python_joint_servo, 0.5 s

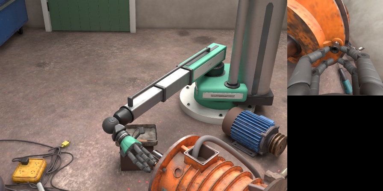R joints -56 214 214 72 -82 -42, 393 909 269, -70 65 -30, 33 66 67, 24, tips 18 -20 146, 18 20 146, -18 13 147, -18 -12 147. Torso joints 13. Camera 349 1907 1184, 6 -86 -51, -100 -6 -1
arm.servo_j([-0.969, 0.214, 0.214, 1.265, -1.428, -0.732])
arm.gripper.move(0.024)
arm.move_thumb(0.018, -0.020, 0.146)
arm.move_index(0.018, 0.020, 0.146)
arm.move_middle(-0.018, 0.013, 0.147)
arm.move_ring(-0.018, -0.012, 0.147)
torso.move(0.013)

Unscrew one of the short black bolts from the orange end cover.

arm.servo_j([-0.968, 0.216, 0.216, 1.286, -1.427, -1.040])
arm.gripper.move(0.003)
arm.move_thumb(0.018, 0.006, 0.135)
arm.move_index(0.018, -0.018, 0.127)
arm.move_middle(-0.018, -0.019, 0.128)
arm.move_ring(-0.018, 0.021, 0.128)
